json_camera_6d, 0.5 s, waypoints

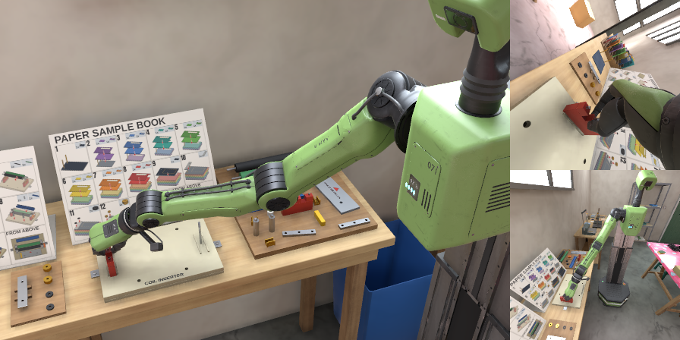R -366 202 1409, -19 43 88, -94 17 -29, 2, tips 15 35 124, 16 59 125, 7 45 62, -10 43 56. Base. Camera 1052, -1 -81 -58
{"arm": {"position": [-0.366, 0.202, 1.409], "rotation": [0.276, 0.886, -0.372, -0.941, 0.172, -0.290], "gripper": 0.002, "thumb": [0.015, 0.035, 0.124], "index": [0.016, 0.059, 0.125], "middle": [0.007, 0.045, 0.062], "ring": [-0.010, 0.043, 0.056]}, "base": [0.000, 0.000, 0.000]}

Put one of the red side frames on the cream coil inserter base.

{"arm": {"position": [-0.364, 0.203, 1.410], "rotation": [0.272, 0.887, -0.374, -0.943, 0.168, -0.288], "gripper": 0.000, "thumb": [0.019, 0.063, 0.111], "index": [0.022, 0.030, 0.111], "middle": [0.007, 0.045, 0.063], "ring": [-0.010, 0.043, 0.056]}, "base": [-0.001, 0.000, 0.000]}
